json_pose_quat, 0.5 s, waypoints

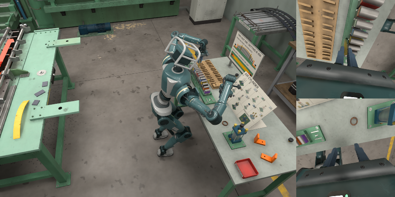R 291 -321 1091, -1 0 -100, 0 -100 0, 54. L 364 264 1014, 0 -1 -100, -100 0 0, 11. Base. Camera -487 -1217 2229, 14 67 -73, 98 -22 -1
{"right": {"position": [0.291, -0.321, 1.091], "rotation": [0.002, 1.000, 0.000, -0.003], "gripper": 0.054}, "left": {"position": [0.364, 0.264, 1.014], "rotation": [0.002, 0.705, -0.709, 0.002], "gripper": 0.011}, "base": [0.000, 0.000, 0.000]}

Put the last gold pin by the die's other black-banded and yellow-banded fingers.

{"left": {"position": [0.359, 0.259, 1.004], "gripper": 0.000}}
